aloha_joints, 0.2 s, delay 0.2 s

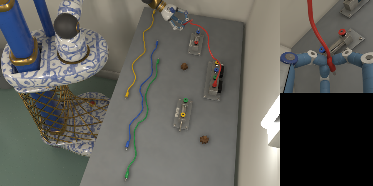R joints -75 71 -66 105 -9 7 -114, 652 111 108, 77 -45 -46, -56 -11 -82, 6, tips 0 -7 130, 12 12 131, -9 1 128. Torso joints 527. Base. Camera 250 -1044 1174, 8 57 -82, 99 -13 0
[-1.304, 1.238, -1.152, 1.831, -0.151, 0.118, -1.994, 0.04, 0.000, -0.007, 0.130, 0.012, 0.012, 0.131, -0.009, 0.001, 0.128, 0.527, 0.000, 0.000, 0.000]

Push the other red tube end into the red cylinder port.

[-1.348, 1.901, -1.444, 1.938, 0.051, -0.209, -1.785, 0.00, 0.000, 0.003, 0.122, -0.004, -0.002, 0.117, 0.004, -0.002, 0.119, 0.527, 0.000, 0.000, 0.000]
